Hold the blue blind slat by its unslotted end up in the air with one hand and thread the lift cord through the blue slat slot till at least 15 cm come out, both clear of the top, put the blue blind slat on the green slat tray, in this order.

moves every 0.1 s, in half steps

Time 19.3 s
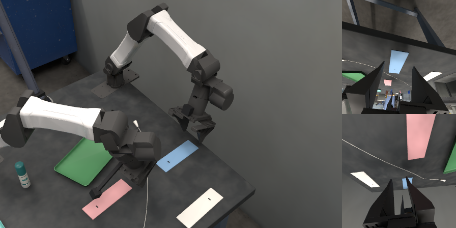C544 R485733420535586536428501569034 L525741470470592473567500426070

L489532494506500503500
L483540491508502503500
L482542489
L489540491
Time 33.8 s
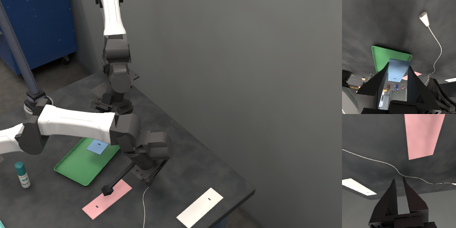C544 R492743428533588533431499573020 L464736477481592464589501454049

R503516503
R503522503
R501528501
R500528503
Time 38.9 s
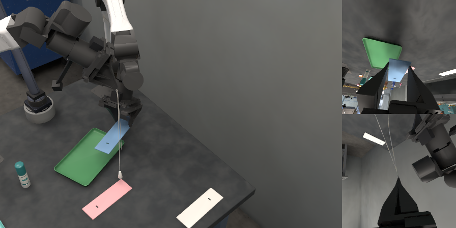C544 R470668448582556508490501599000 L473729471482591464589499454049

R485462511503510492500 L545468478
R488470505 L526480487
R491478502
hold
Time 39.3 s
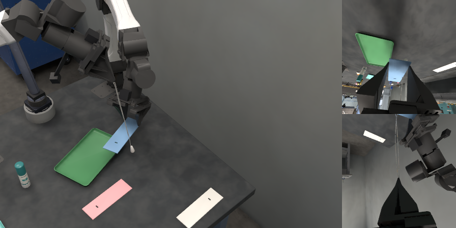C544 R469664449584554505494500600000 L479726469482591464589499454049

hold
hold
hold
hold
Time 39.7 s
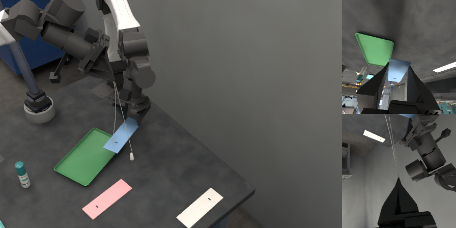C544 R469664449584554505494500600000 L479725469482591464589499454049

hold
hold
hold
hold
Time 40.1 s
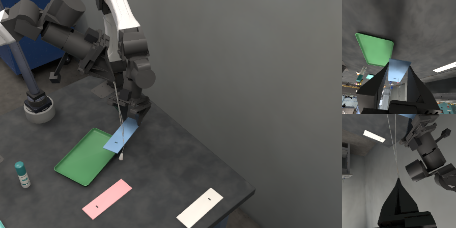C544 R469664449584554505494500600000 L479725469482591464589499454049

hold
hold
hold
hold
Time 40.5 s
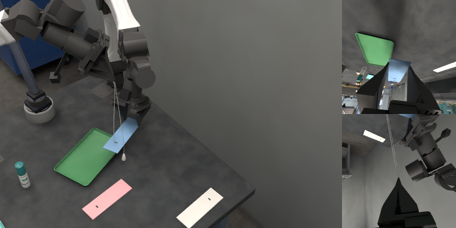C544 R469664449584554505494500600000 L479725469482591464589499454049

hold
hold
hold
hold
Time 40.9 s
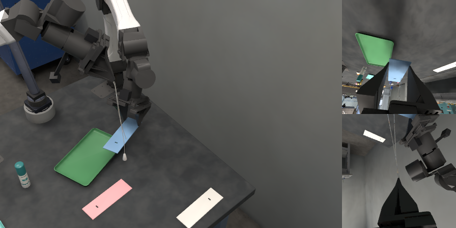C544 R469664449584554505494500600000 L479725469482591464589499454049

hold
hold
hold
hold
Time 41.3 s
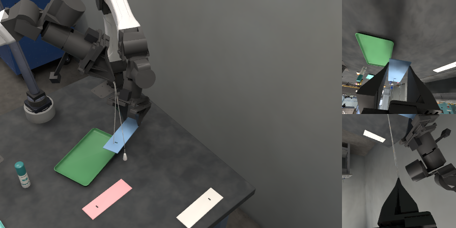C544 R469664449584554505494500600000 L479725469482591464589499454049

hold
hold
hold
hold
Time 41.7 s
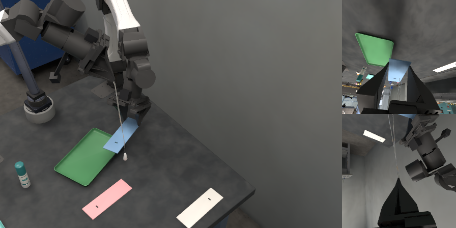C544 R469664449584554505494500600000 L479725469482591464589499454049

hold
R496492501
hold
hold
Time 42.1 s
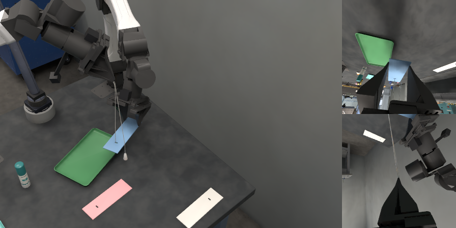C544 R469664449584554505494500600000 L479725469482591464589499454049

hold
hold
hold
hold
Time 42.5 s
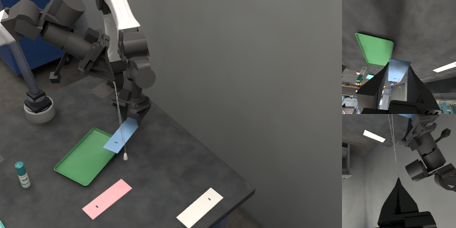C544 R469664449584554505494500600000 L479725469482591464589499454049

hold
hold
hold
hold
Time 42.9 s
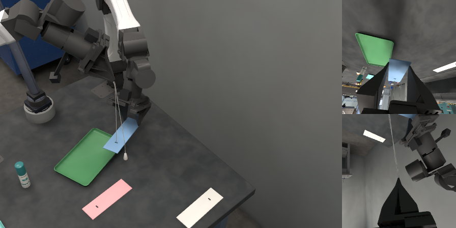C544 R469664449584554505494500600000 L479725469482591464589499454049

hold
hold
hold
hold
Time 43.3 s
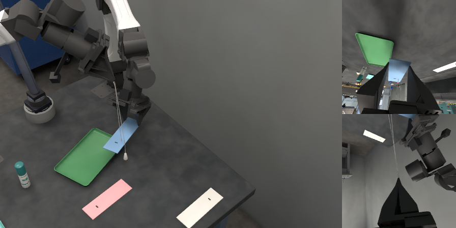C544 R469664449584554505494500600000 L479725469482591464589499454049

hold
hold
hold
hold
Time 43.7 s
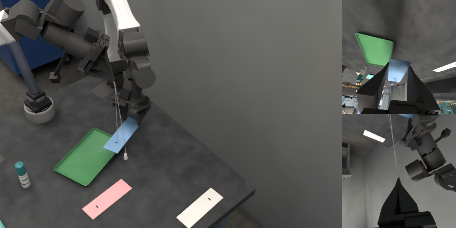C544 R469664449584554505494500600000 L479725469482591464589499454049

hold
hold
hold
hold
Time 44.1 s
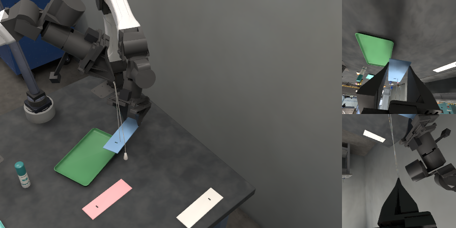C544 R469664449584554505494500600000 L479725469482591464589499454049

hold
hold
hold
hold
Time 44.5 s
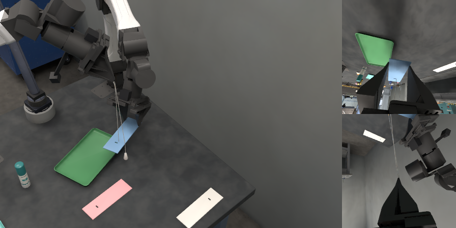C544 R469664449584554505494500600000 L479725469482591464589499454049

hold
hold
hold
hold
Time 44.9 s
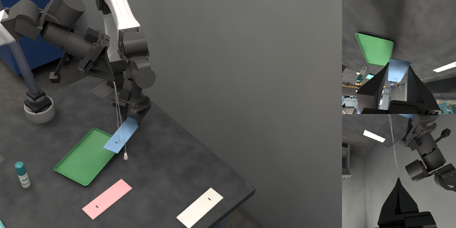C544 R469664449584554505494500600000 L479725469482591464589499454049

hold
hold
hold
hold
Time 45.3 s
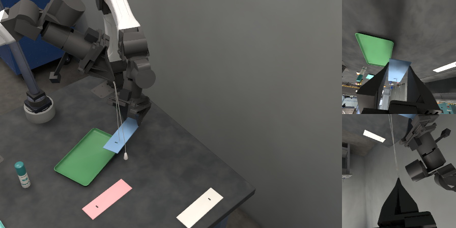C544 R469664449584554505494500600000 L479725469482591464589499454049

hold
hold
hold
hold
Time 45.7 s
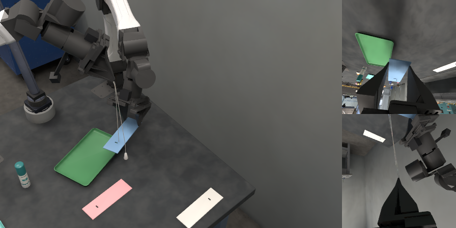C544 R469664449584554505494500600000 L479725469482591464589499454049

hold
hold
hold
hold
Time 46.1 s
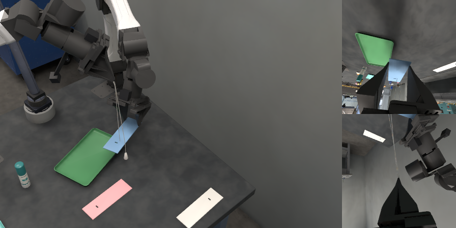C544 R469664449584554505494500600000 L479725469482591464589499454049

hold
R493490498
R489486497
R486484497
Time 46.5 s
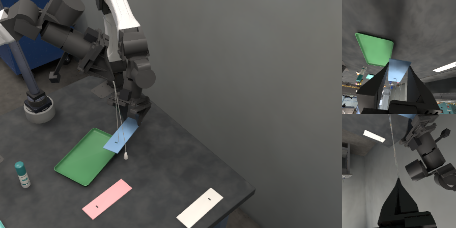C544 R469663449584554505494500600000 L479725469482591464589499454049

R486484497
R486484497
R487484495
R487486495
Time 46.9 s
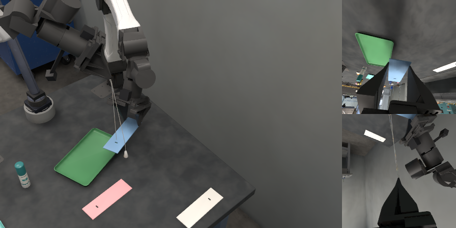C544 R467662448584554505494500600000 L479725469482591464589499454049

R489486494500500497500
R490490495
hold
R496496498
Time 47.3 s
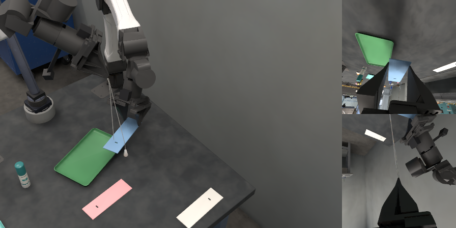C544 R465660448585553505495500600000 L479725469482591464589499454049

hold
hold
hold
hold
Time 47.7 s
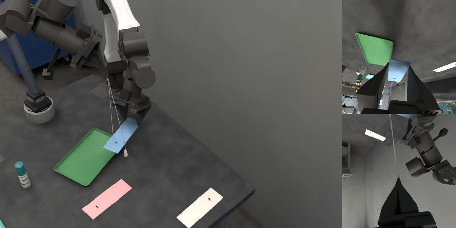C544 R465660448585553505495500600000 L479725469482591464589499454049

hold
hold
hold
hold
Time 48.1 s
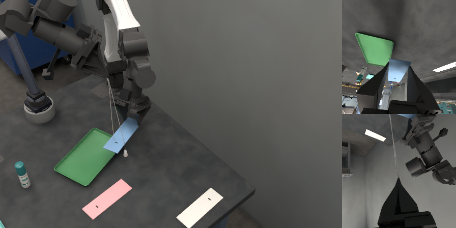C544 R465660448585553505495500600000 L479725469482591464589499454049

hold
hold
hold
hold
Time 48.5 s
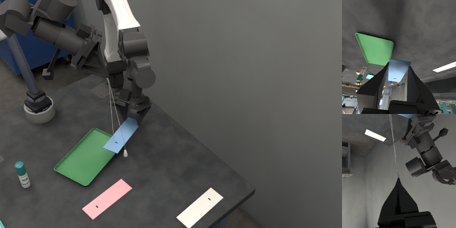C544 R465660448585553505495500600000 L479725469482591464589499454049

hold
hold
hold
hold
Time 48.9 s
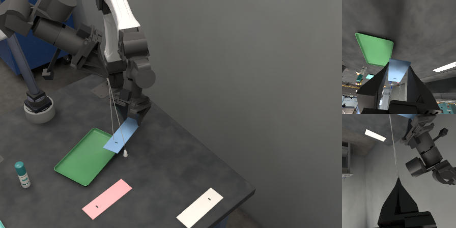C544 R465660448585553505495500600000 L479725469482591464589499454049

hold
hold
hold
hold
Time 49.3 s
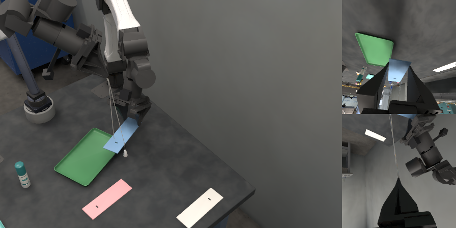C544 R465660448585553505495500600000 L479725469482591464589499454049

R499496499501500499500 L506498495496512496500
R499496499503502500500 L509498492493522493500
R499496501 L510498490493528490500
R499496501503502500500 L510498490493528490500
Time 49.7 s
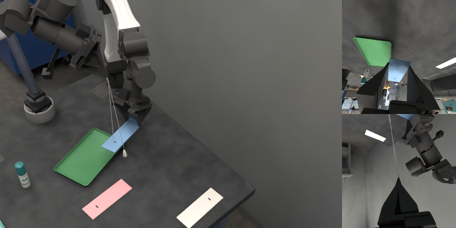C544 R465660448584553505495499600000 L480725468482591464583495445049

hold
L503498494497510497500
L502500496
hold
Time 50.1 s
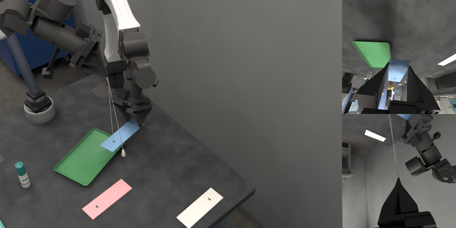C544 R465660448585553505495499600000 L481725468482591464579492439049

hold
hold
hold
hold
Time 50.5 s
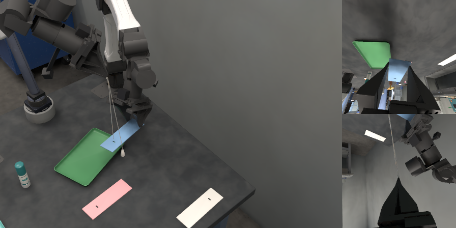C544 R465660448585553505495499600000 L481725468482591464579492439049

hold
hold
hold
hold
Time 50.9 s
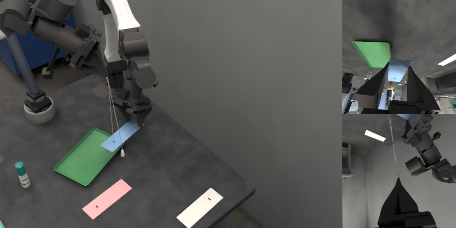C544 R465660448585553505495499600000 L481725468482591464579492439049

hold
hold
hold
hold
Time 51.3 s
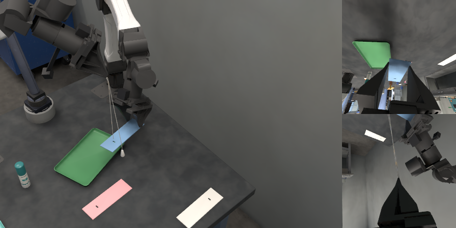C544 R465660448585553505495499600000 L481725468482591464579492439049

hold
hold
hold
hold
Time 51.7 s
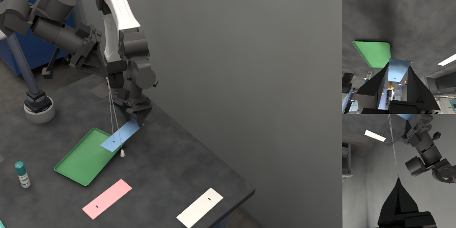C544 R465660448585553505495499600000 L481725468482591464579492439049

hold
hold
R501500499503502500500
R500500500506502500500
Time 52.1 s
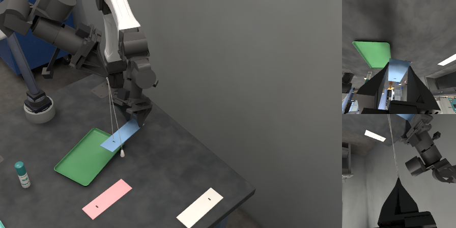C544 R465660448585553505496498600000 L481725468482591464579492439049

R501500501506504500500
R501500501506504500500
R501498501
R501498501506504500500
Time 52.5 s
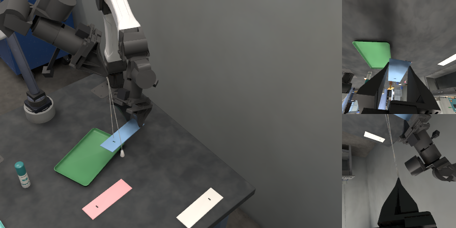C544 R465660449585553505497495600000 L481725468482591464579492439049

R501498499
R501498501506504500500
hold
R501500501
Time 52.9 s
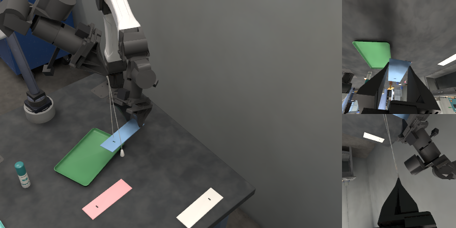C544 R465659449585553505499492600000 L481725468482591464579492439049

hold
hold
hold
hold
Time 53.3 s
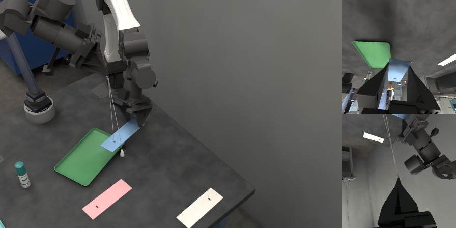C544 R465659449585553505499492600000 L481725468482591464579492439049

R501502499499500501500
R501500499497498500500
R502500496
R500502497497498500500
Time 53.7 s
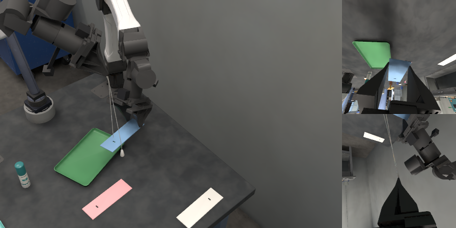C544 R465659449585553505499493600000 L481725468482591464579492439049

R500502497497498500500
R500504497496498501500
R497502497496498498500
R497500497496498498500
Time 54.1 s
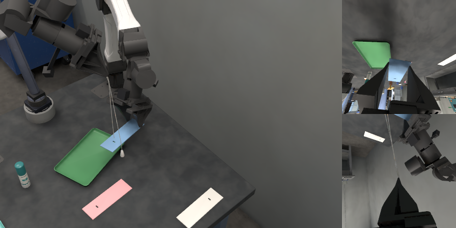C544 R465660449585553505497496600000 L481725468482591464579492439049

hold
R499498496
hold
hold
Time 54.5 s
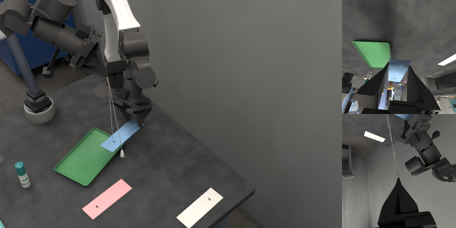C544 R465660448585553505497496600000 L481725468482591464579492439049

hold
hold
hold
hold
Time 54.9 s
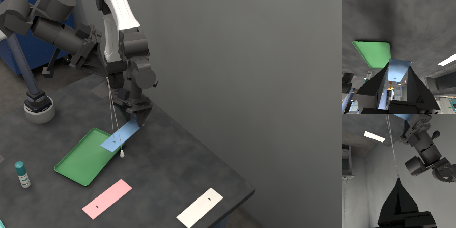C544 R465660448585553505497496600000 L481725468482591464579492439049

hold
hold
R499500499
R500508497
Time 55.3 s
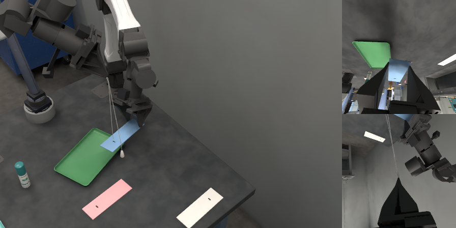C544 R465660448585553505497496600000 L481725468482591464579492439049

R502516496
R501524499
R500530497
R499530499
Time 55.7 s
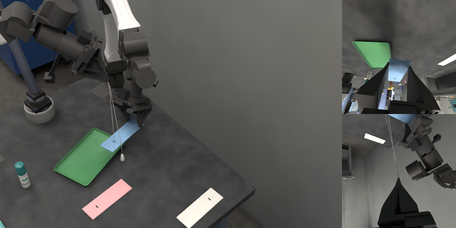C544 R465665448585553505497496600000 L481725468482591464579492439049

R499526499
R499516499
hold
hold
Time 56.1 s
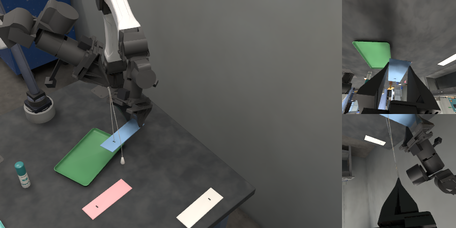C544 R465668449585553505497496600000 L481725468482591464579492439049

hold
hold
hold
hold
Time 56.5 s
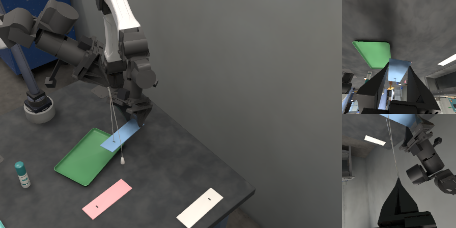C544 R465668448585553505497496600000 L481725468482591464579492439049

hold
hold
L500492497497502500500
L500486497
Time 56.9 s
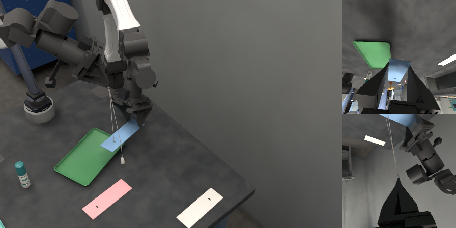C544 R465668448585553505497496600000 L481725468481591464578491438049

L500470497494500500500
L499454496492500500500
R499496499 L499436496487500498500
L500422497487500498500
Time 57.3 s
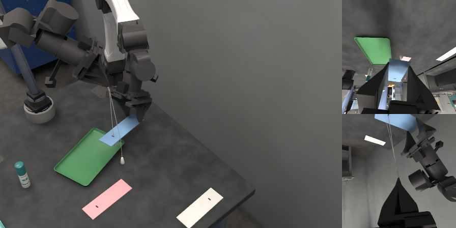C544 R465668449584553505497496600000 L481720468482590461578490439049

L500412500485500498500
L500406500485500498500
L500406500485500498500
L500406500486500499500
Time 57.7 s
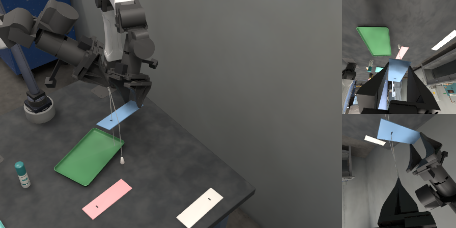C544 R465668448585553505497496600000 L481704468483587454578483440049

L501410501486500499500
L501412501486500499500
L500422500487500498500
L499434499489502497500
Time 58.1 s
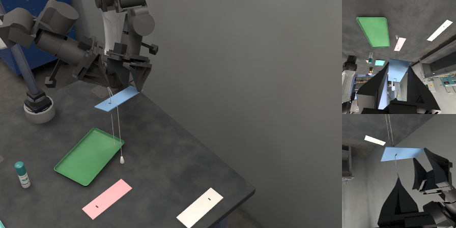C544 R465668448585553505497496600000 L481690468483584448578479441049

L497452497
L500466497494500500500
L500480497
hold
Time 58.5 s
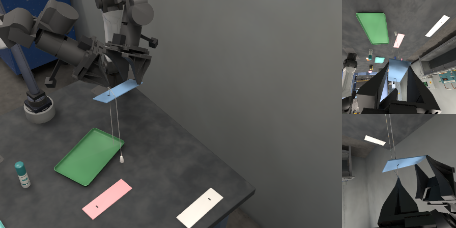C544 R465668448585553505497496600000 L480685468484582446578477442049

hold
hold
hold
hold
